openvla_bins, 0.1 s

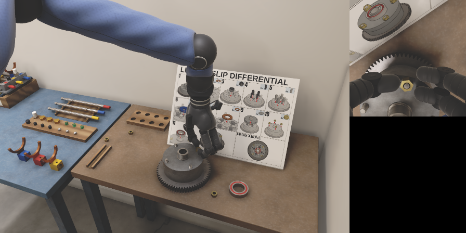R 85 107 970, 6 82 57, 53 46 -71, 20, tips 0 -22 158, 15 21 160, -15 20 160. Base. Camera 1524, -6 -82 -57

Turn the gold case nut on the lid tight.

127 127 129 126 100 109 33 128 128 128 128 128 128 128 128 128 128 128 128
